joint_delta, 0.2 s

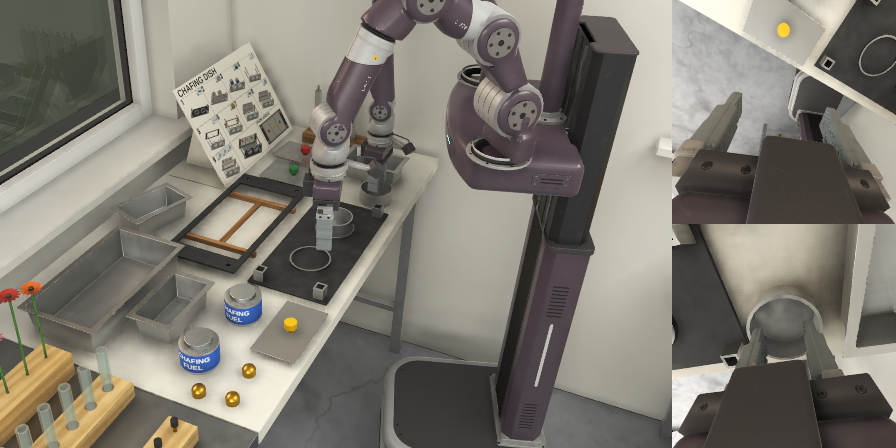R joints 8 34 70 82 -2 -6 12, 298 -222 836, -1 0 -100, -31 -95 0, 45. L joints 23 25 22 107 0 26 -23, 389 331 1047, 0 0 -100, 0 -100 0, 94. Torso joints 850. Base. Camera 302 1535 1861, 5 -83 -55, -100 -8 4

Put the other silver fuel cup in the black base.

R500551499463504486497500 L500500501501500499499500
